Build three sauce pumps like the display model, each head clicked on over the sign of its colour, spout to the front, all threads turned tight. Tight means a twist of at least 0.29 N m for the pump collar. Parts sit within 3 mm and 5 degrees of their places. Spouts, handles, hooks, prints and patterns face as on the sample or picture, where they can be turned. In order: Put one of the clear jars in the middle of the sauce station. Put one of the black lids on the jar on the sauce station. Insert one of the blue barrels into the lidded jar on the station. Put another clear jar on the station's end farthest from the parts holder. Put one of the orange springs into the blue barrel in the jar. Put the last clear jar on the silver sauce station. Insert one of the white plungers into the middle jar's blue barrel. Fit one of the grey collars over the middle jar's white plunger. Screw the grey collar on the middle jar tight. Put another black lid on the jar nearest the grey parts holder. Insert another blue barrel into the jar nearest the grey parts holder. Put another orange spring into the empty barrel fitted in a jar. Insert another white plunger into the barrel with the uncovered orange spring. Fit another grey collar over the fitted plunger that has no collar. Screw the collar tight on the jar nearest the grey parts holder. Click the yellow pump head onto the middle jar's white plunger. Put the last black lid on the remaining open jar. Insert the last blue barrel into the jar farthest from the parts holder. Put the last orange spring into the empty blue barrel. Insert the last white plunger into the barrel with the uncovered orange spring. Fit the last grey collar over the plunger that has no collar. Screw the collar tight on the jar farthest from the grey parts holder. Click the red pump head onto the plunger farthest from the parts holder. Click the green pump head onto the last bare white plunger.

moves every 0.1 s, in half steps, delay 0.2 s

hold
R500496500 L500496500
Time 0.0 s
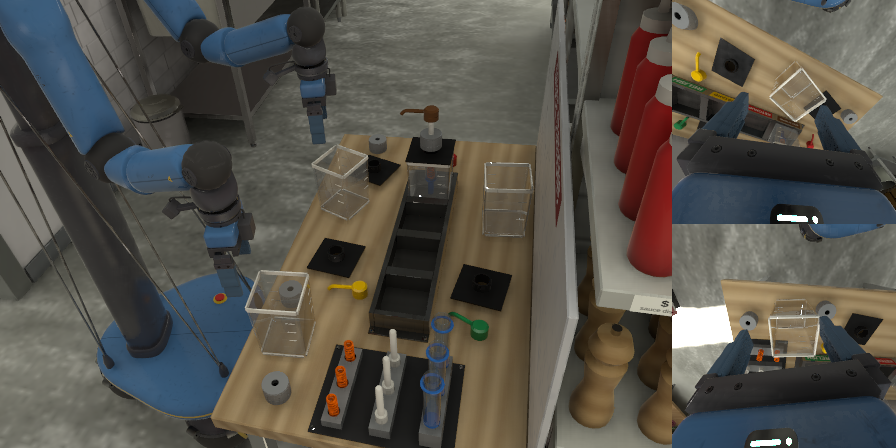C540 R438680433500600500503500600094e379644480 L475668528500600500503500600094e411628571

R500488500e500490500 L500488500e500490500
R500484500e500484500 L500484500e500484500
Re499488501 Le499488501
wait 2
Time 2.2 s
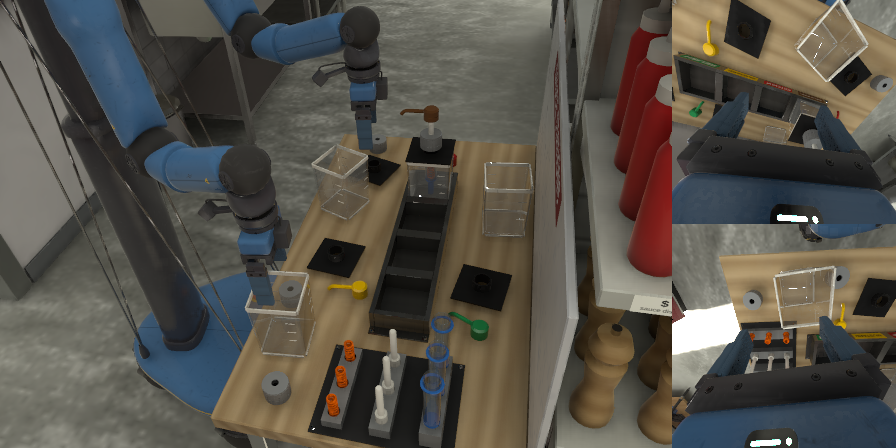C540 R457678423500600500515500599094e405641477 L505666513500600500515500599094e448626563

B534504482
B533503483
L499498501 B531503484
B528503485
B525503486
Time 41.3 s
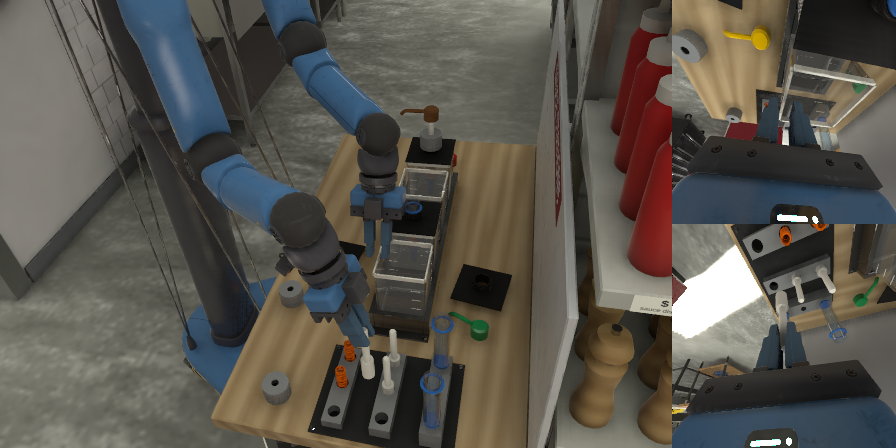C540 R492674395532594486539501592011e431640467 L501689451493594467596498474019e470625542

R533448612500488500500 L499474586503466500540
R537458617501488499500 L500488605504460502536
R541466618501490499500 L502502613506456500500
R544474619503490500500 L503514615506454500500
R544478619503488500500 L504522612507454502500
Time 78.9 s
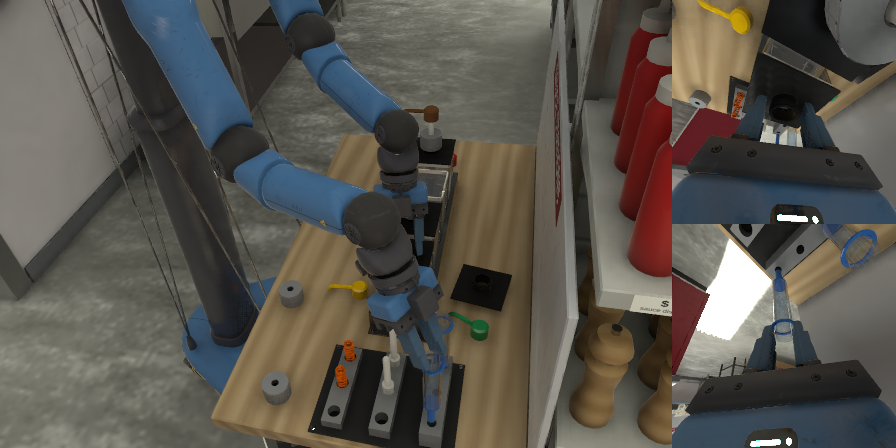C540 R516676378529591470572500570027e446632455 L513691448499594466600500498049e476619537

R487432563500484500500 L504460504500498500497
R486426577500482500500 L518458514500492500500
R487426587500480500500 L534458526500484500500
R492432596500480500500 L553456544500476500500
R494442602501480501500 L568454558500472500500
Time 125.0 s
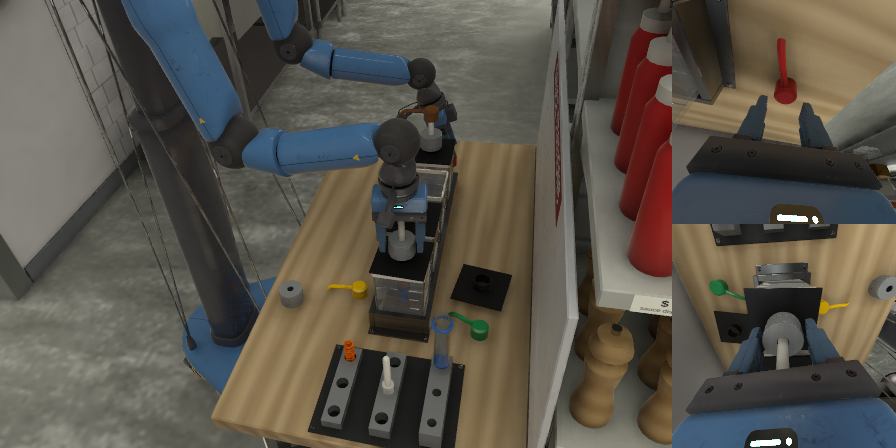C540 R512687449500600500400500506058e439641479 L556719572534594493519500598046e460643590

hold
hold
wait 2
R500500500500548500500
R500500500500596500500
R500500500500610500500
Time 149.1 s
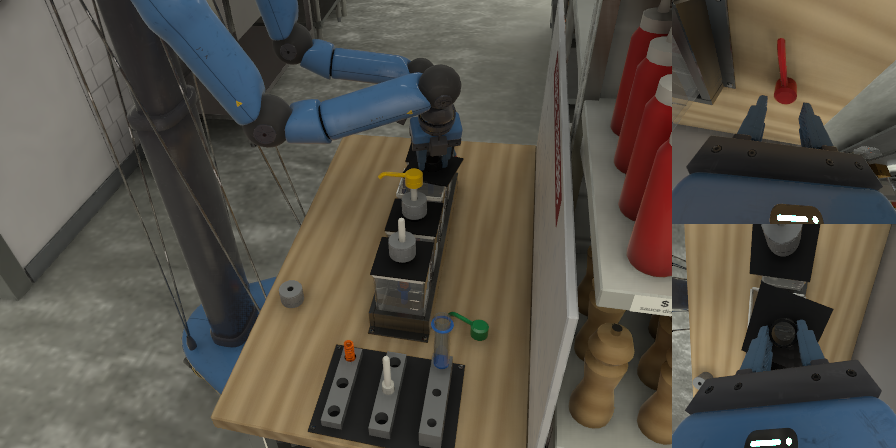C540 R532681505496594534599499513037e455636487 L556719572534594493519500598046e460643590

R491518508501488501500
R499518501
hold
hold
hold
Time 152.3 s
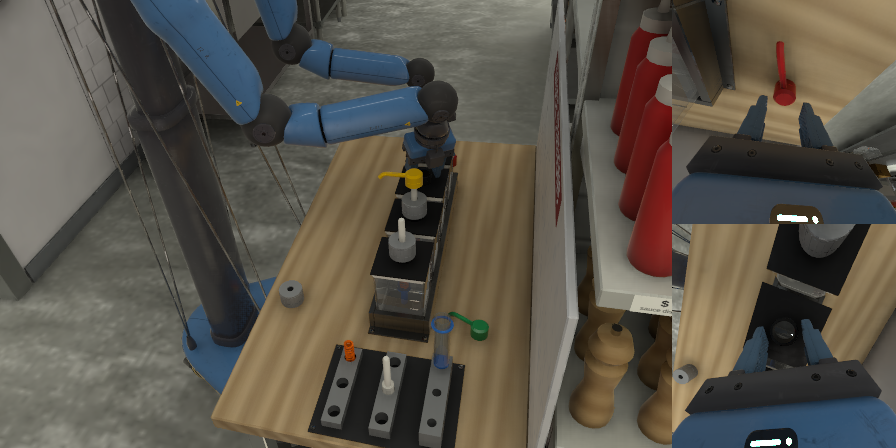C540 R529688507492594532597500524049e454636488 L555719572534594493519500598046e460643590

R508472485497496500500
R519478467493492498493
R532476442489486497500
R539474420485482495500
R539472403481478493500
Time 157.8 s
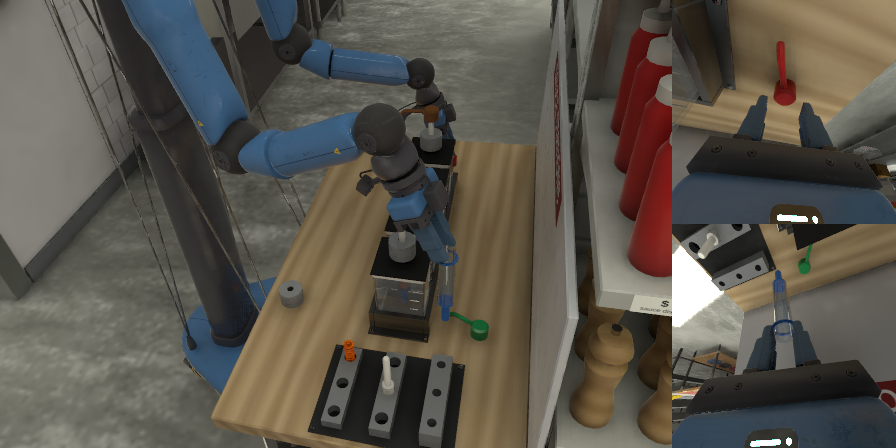C540 R528660424539590482540500592026e443639473 L555719572534594493519500598046e460643590

R518450616501482499500
R516458620501484499500
R514464624500486500500
R508472627500486500500
R505478629501486499500
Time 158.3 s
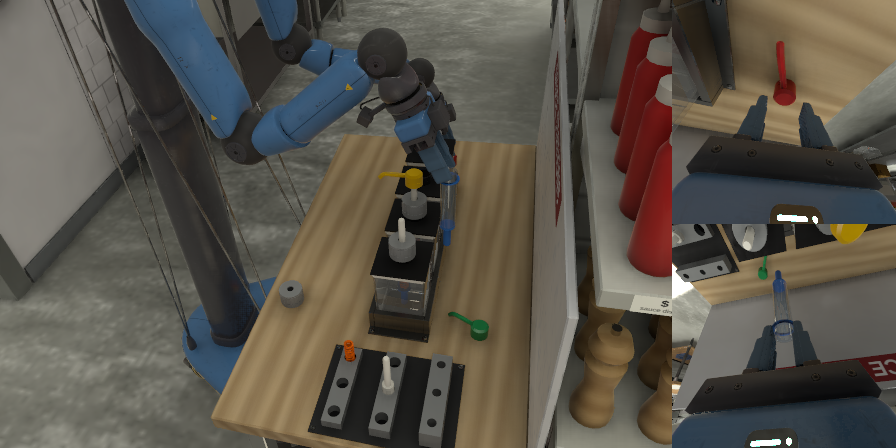C540 R533647453541590488526500596026e445639479 L556719572534594493519500598046e460643590

R500482629503486500500
R493486627501484501500
R486494617500482500500
R479502602500484500500
R477512579501486499500
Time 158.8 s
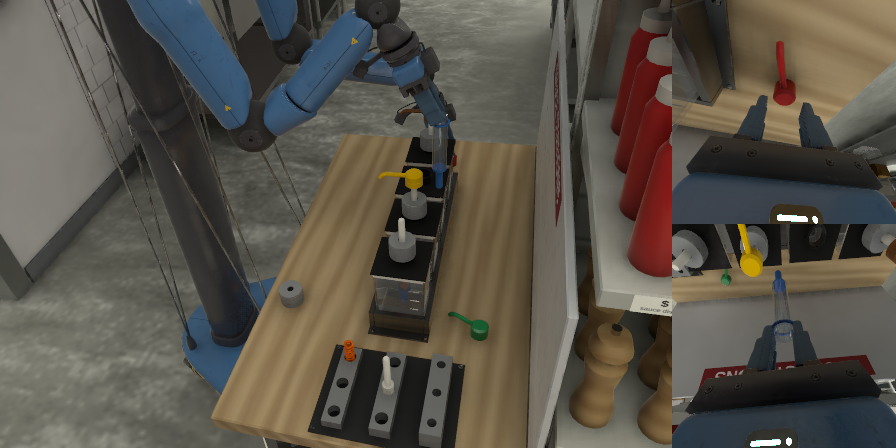C540 R533641492542591495512501599026e446639491 L556719572534594493519500598046e460643590

R481520554501488499500
R489524526
R497522508
R500514500
hold
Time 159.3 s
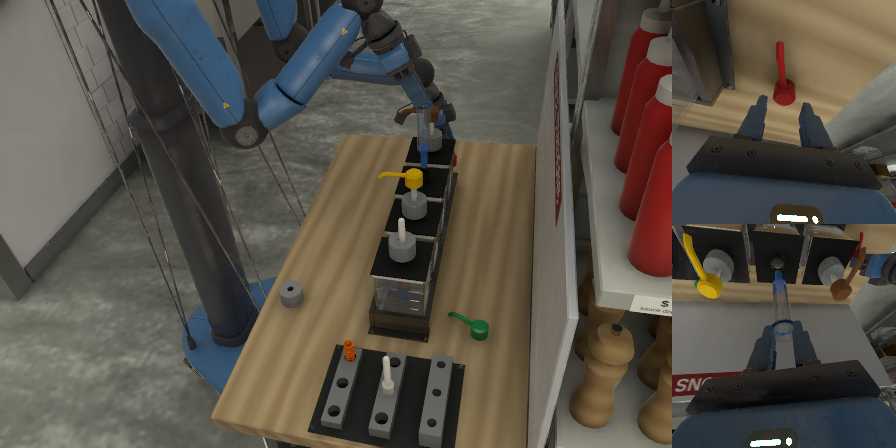C540 R528645507543590499502500600026e441640494 L555719572534594493519500598046e460643590

hold
hold
hold
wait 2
R497512500
R497526500500500503500
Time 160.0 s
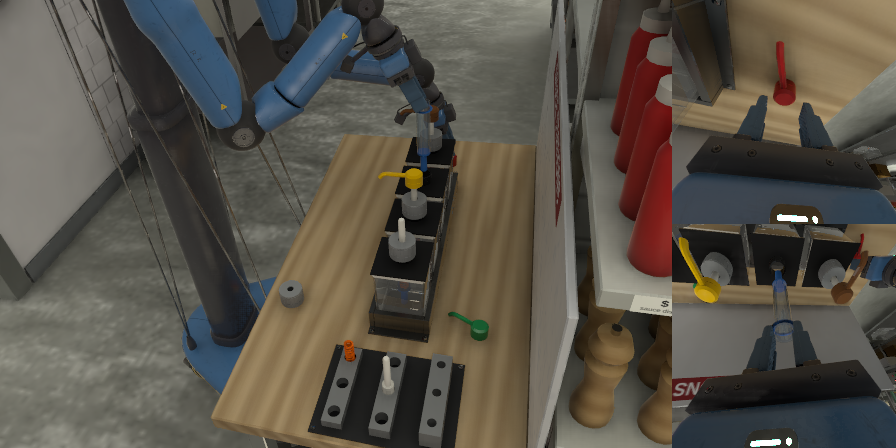C540 R528647507543590499502500600026e440641494 L555719572534594493519500598046e460643590

R497542500
R497550500
R497546500
R500538500
R500538500
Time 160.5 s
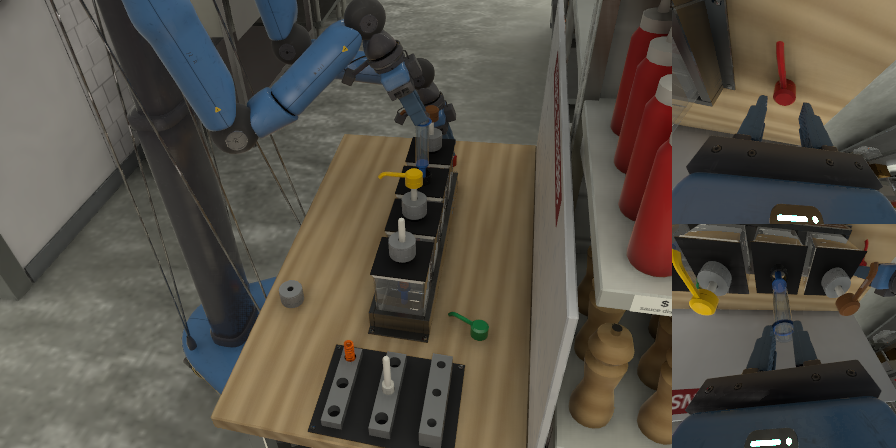C540 R528656507542591499502500600026e435642493 L555719572534594493519500598046e460643590

R500546500
R500564500
R500580500
R497582500
R499570501
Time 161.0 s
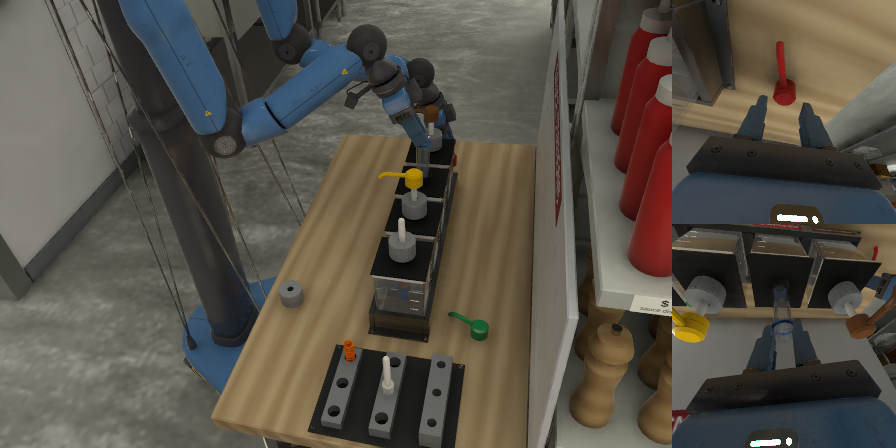C540 R528671507542591499502500600026e429643491 L555719572534594493519500598046e460643590

R499550501
R500528500
R500512500
hold
hold
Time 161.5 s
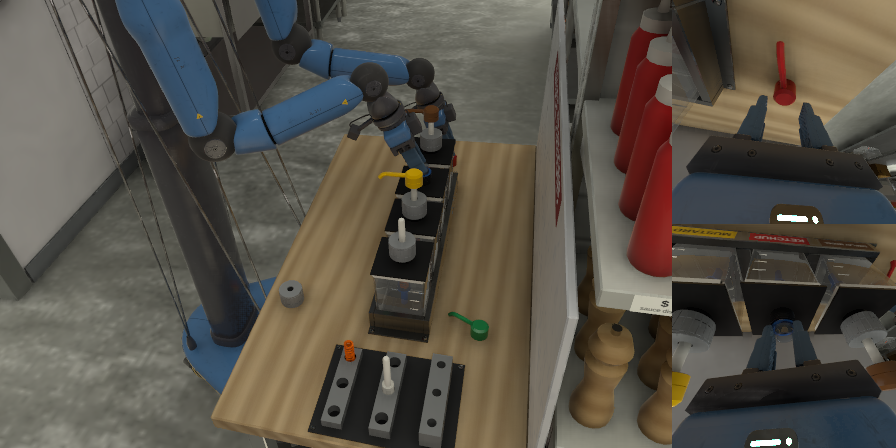C540 R528686507542591499502500600027e426643491 L555719572534594493519500598046e460643590

R499502499500500500512
hold
R499500499
hold
R500500500
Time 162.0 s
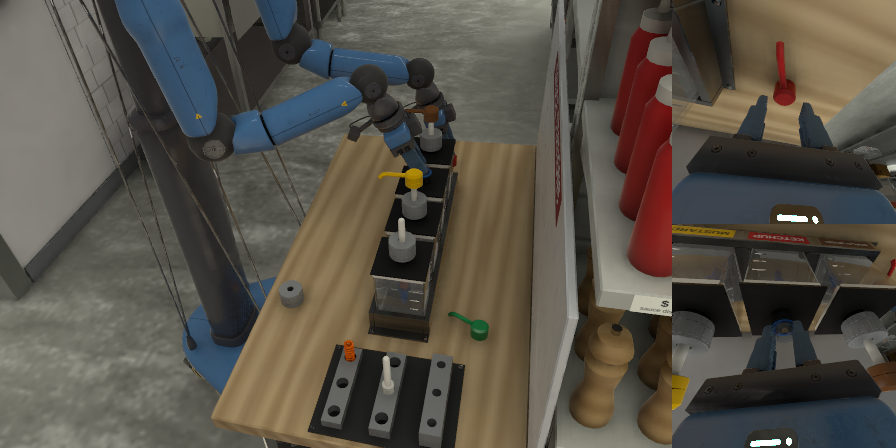C540 R528686507542591499502500600035e426643491 L555719572534594493519500598046e460643590

hold
hold
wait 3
R500492500
R500480500
R499466499
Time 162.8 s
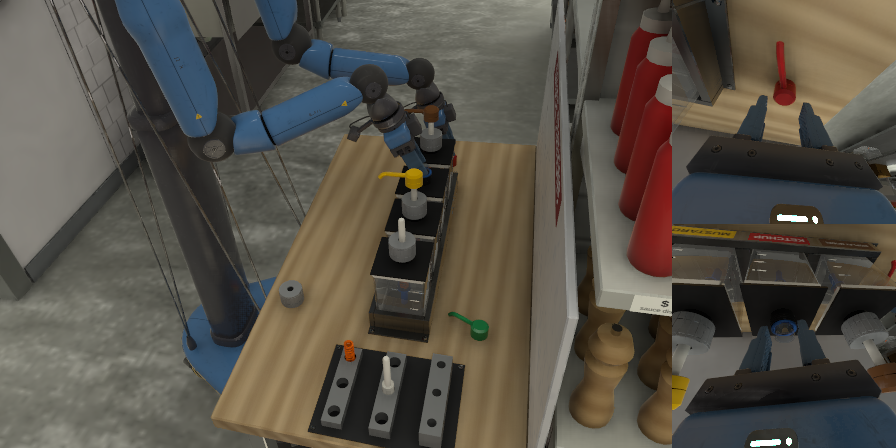C540 R528686507542591499502500600038e426643491 L555719572534594493519500598046e460643590

R496452496500502500500
R488440484500506503496
R477428465500512506500
R465424443500516506500
R455428425501520504500
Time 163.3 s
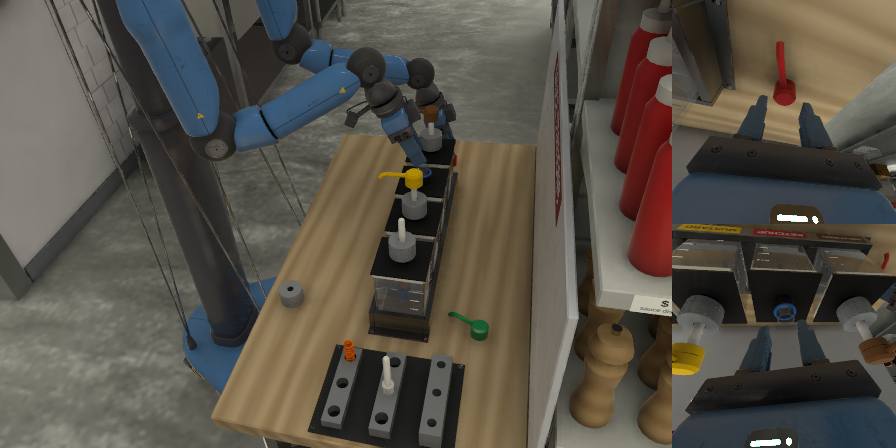C540 R526673505541591498505500600038e427643491 L555719572534594493519500598046e460643590

R445444412501524504500
R440466400500526506500
R439492393500526506500
R441514392500526503500
R445532393500524503500
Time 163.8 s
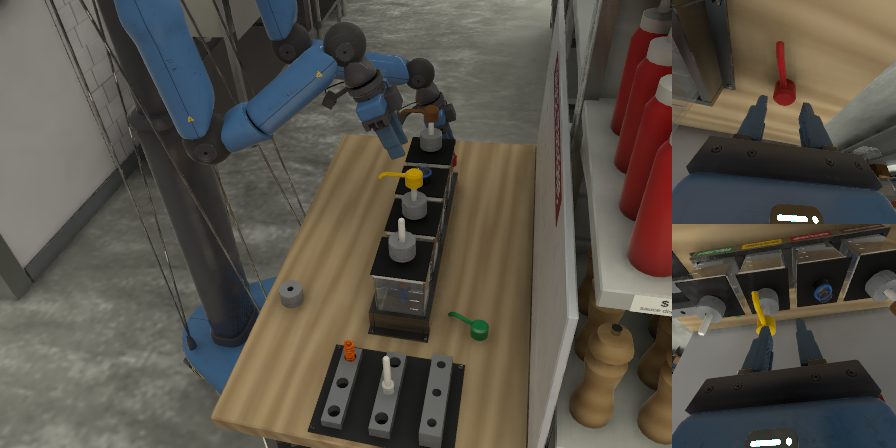C540 R513658482536593491526500597034e421644488 L555719572534594493519500598046e460643590

R448546396500524506500
R450558399501524507500
R453564402503522506500
R456572405504522507500
R458576408502524509500
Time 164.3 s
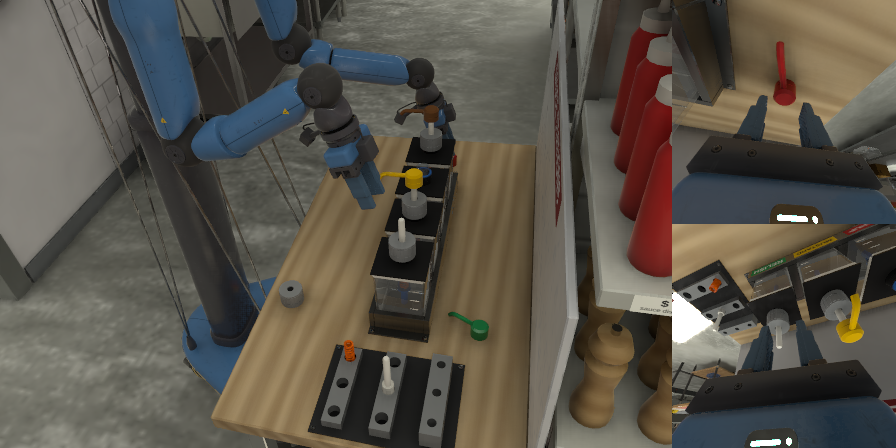C540 R499668456530594486545499589034e413644490 L555719572534594493519500598046e460643590

R463580410504522510500
R464584414505522509500
R466584420505520509500
R470586427505518509500
R475580439505516506500
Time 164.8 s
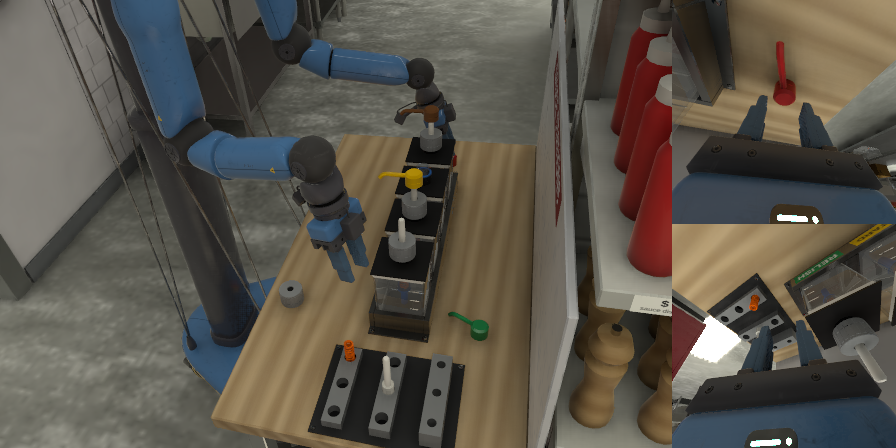C540 R488691429519597485564499577034e417644488 L555719572534594493519500598046e460643590

R483568457504512504500
R489552475501508504500
R494536490
R497520497
R500506500
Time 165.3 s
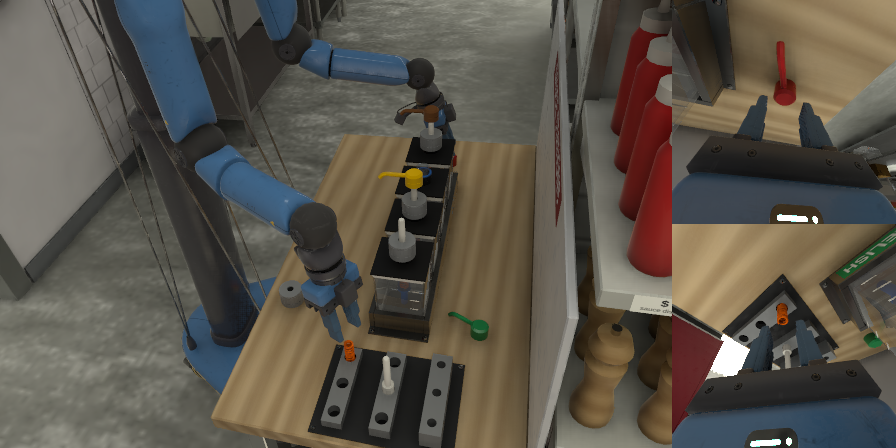C540 R483708417512598488572500570034e422644483 L555719572534594493519500598046e460643590

hold
hold
hold
R503506500
R507512499
R506520497
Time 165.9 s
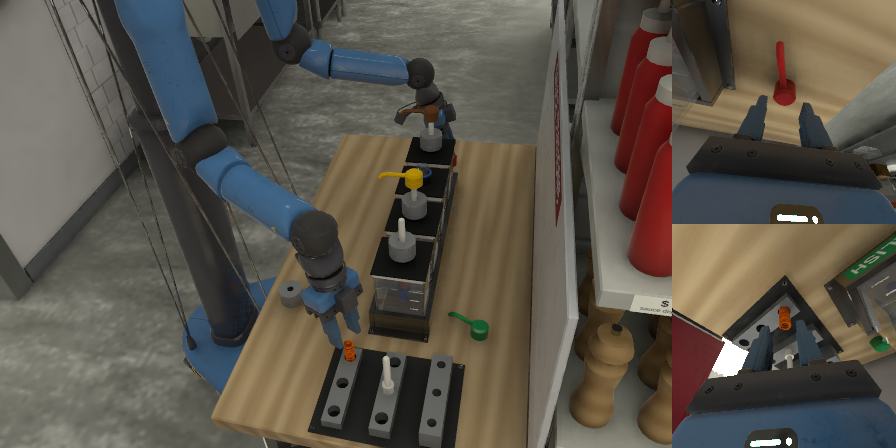C540 R483711417512598487572500570034e422644482 L555719572534594493519500598046e460643590

R501526499
R499522501
R499512501
R500506500
hold
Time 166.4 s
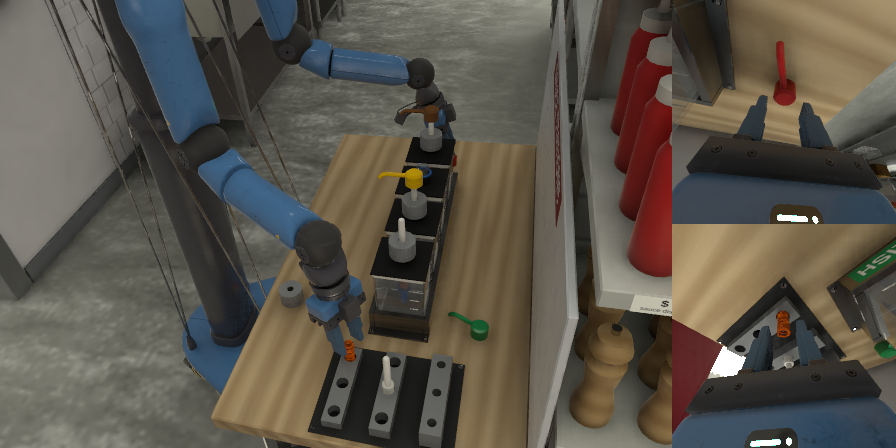C540 R484716417512598487572500570034e423643481 L556719572534594493519500598046e460643590

hold
R500498500500500500473
hold
R500500500
hold
hold
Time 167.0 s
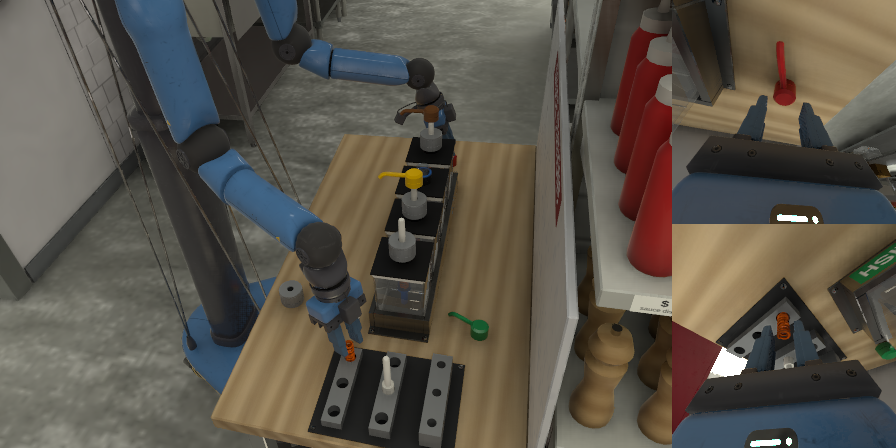C540 R484717416512598487572500570019e423643481 L555719572534594493519500598046e460643590

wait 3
R499488501
R499474501
R501462501
R504452502
R518442505500496500500
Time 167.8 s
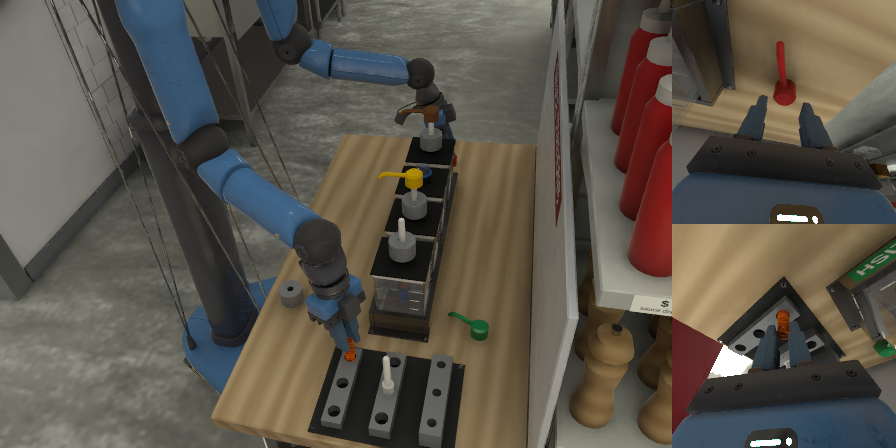C540 R484713417512598487572500570018e422644482 L555719572534594493519500598046e460643590

R533432510500490500500
R549418516500486500500
R562408522503484500500
R569406529503480500500
R572410535500478500500
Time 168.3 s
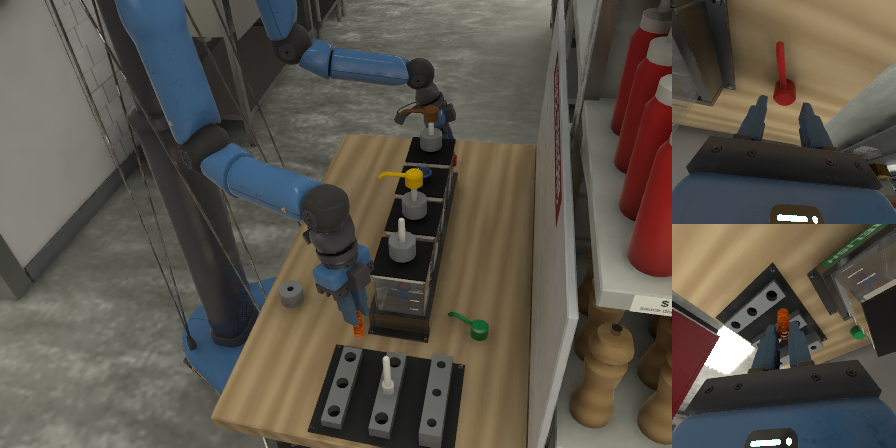C540 R493694420513598488566500575018e427643479 L555719572534594493519500598046e460643590

R574414547500478500500
R575422557500478500500
R574434568500476500500
R572444578501474499500
R566456589501474499500
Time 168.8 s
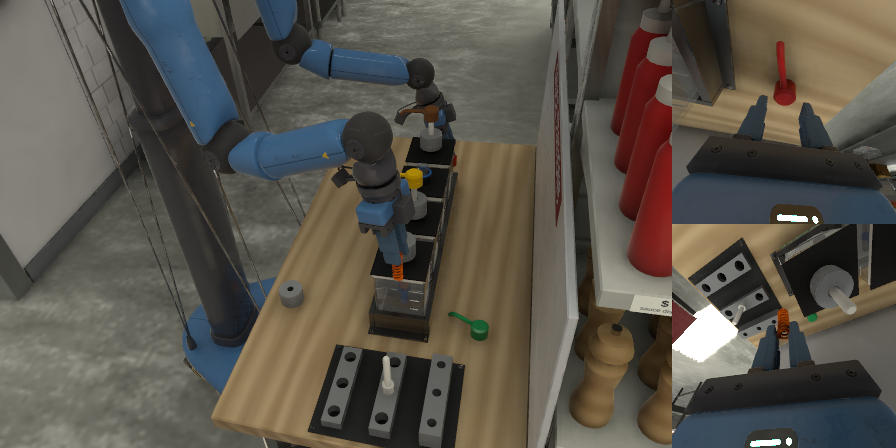C540 R513670432515598491549501587018e441640475 L555719572534594493519500598046e460643590

R560470600500474500500
R551480608500474500500
R540486614501476499500
R527494618501478499500
R516500620500480500500
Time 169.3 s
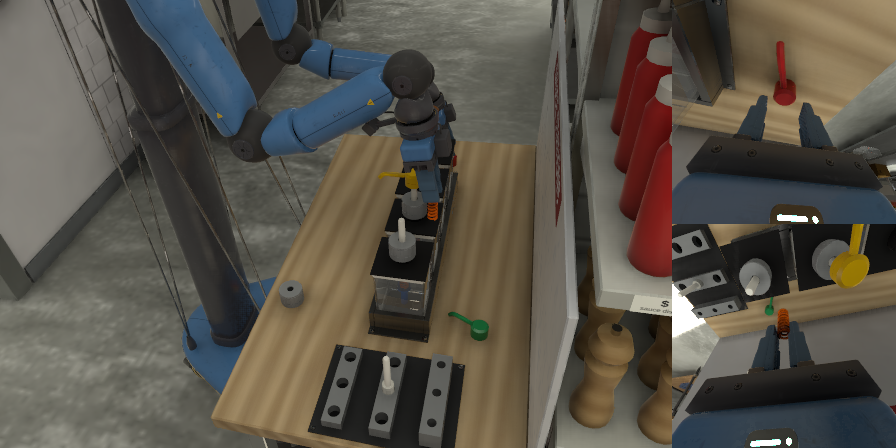C540 R529661459517598495526501597018e450637481 L556719572534594493519500598046e460643590

R504504622501482501500
R495508620503482500500
R488512610501484499500
R485514597501488499500
R486520574501492499500
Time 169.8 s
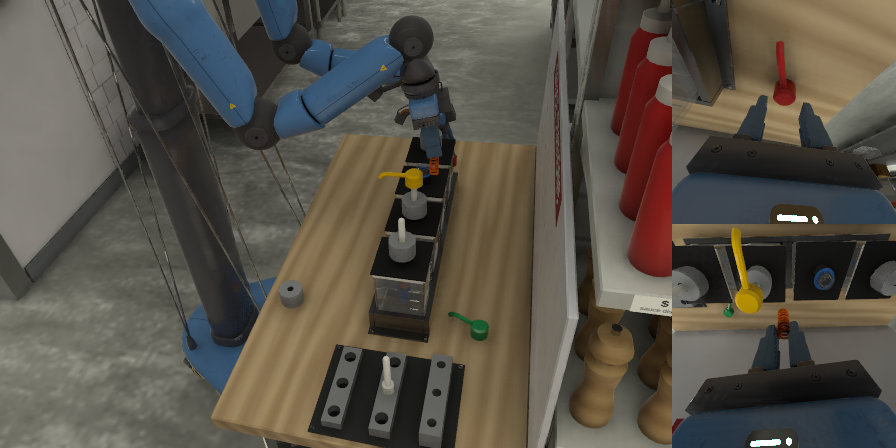C540 R532662492517598498508501600018e449638491 L556719572534594493519500598046e460643590

R489524550501494501500
R494524524
R497520505
R500512500
hold
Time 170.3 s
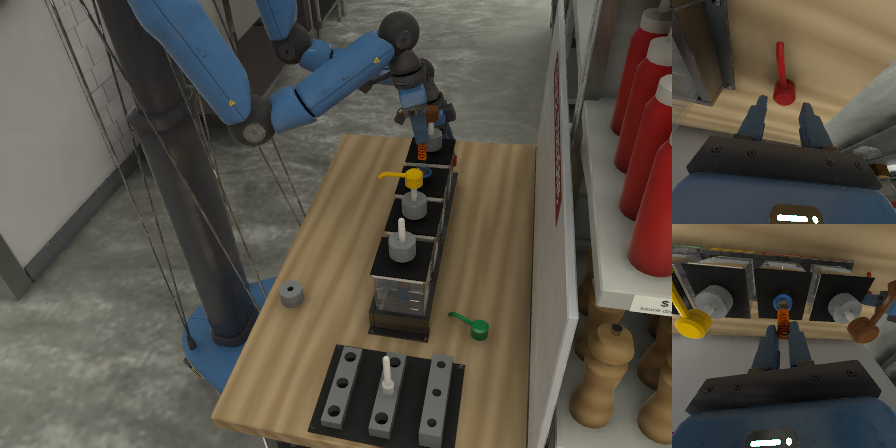C540 R529667507517599499502500600018e446639494 L555719572534594493519500598046e460643590

hold
hold
hold
R499500499
hold
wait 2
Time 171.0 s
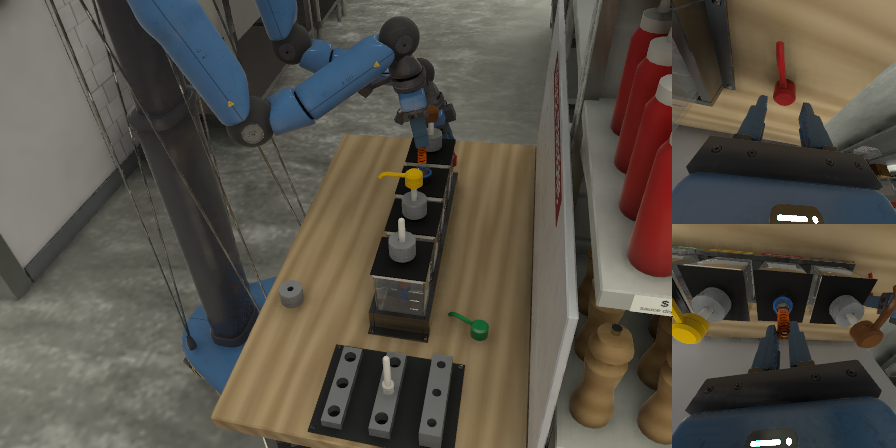C540 R529669507517599500502500600018e445639494 L555719572534594493519500598046e460643590

R500506500
R503516500
R503524500
R500530500
R499540499
R500546500
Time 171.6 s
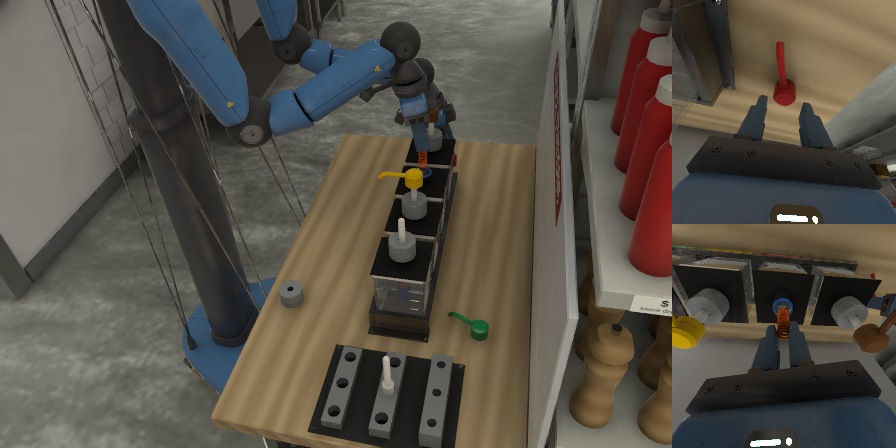C540 R529672507517599500502500600018e445639494 L555719572534594493519500598046e460643590

R500536500
R500522500
R500512500
hold
hold
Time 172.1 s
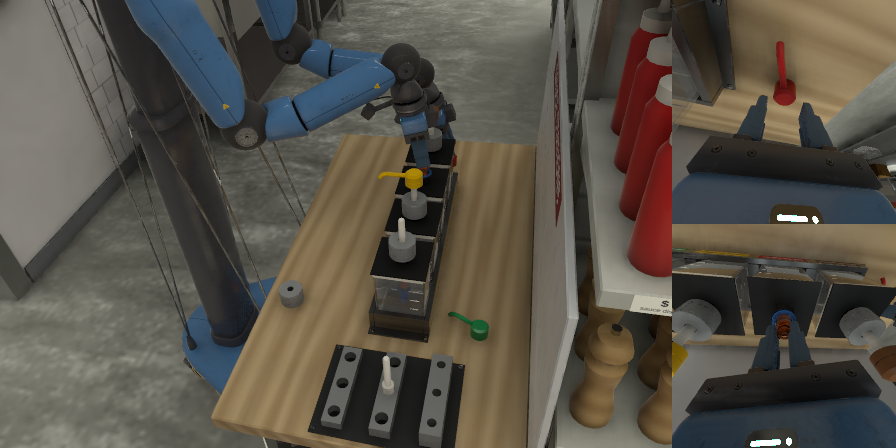C540 R529682507517599500502500600018e442640493 L555719572534594493519500598046e460643590

hold
R500498500499500499512
hold
R499498501
hold
hold
